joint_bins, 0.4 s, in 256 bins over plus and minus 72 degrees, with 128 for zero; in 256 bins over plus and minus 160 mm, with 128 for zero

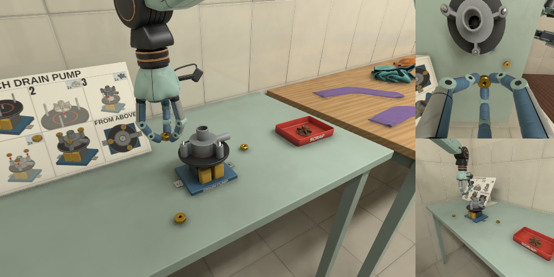R joints -43 25 74 -8 73 -129, 406 371 173, -1 0 -100, -100 10 1, 19, tips 0 -18 146, 15 8 146, -15 8 146. Torso joints 155. Camera -51 311 422, 86 -6 -51, -10 -99 -5

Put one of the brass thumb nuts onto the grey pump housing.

136 129 125 129 128 76 8 128 128 128 128 128 128 128 128 128 128
